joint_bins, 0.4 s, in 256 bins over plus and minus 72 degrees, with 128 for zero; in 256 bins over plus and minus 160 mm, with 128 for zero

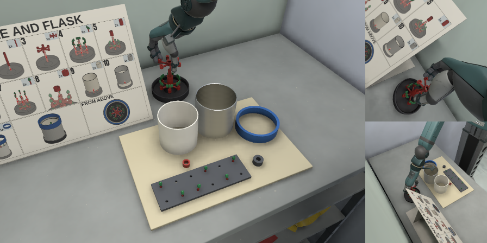R joints -11 65 72 6 -3, 746 153 111, 0 -4 -100, 97 24 0, 52, tips 15 12 124, 21 79 125, 4 79 125. Torso joints 817. Base. Camera 131 447 573, 61 -34 -72, -50 -87 -1

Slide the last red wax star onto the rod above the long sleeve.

128 128 128 127 128 99 128 128 128 128 128 128 128 128 128 128 128 128 128
